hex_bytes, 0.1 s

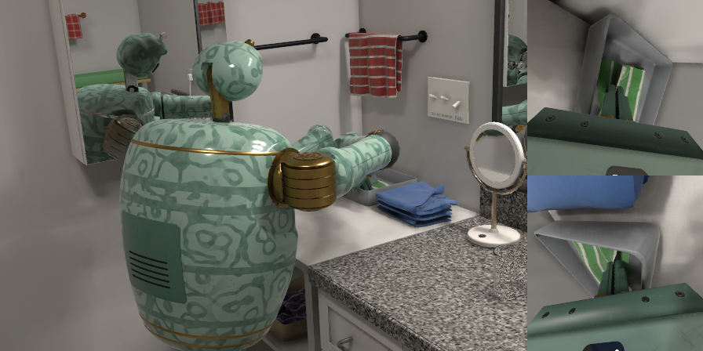R 272 620 1902, 32 78 53, -72 57 -40, 2. L 201 617 2024, 32 77 54, 71 -58 40, 2. Base. Camera 1508, -2 28 96, 100 7 0

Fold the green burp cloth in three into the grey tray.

7FA810801800800800FFF8007EF80C800800800F4A800800800
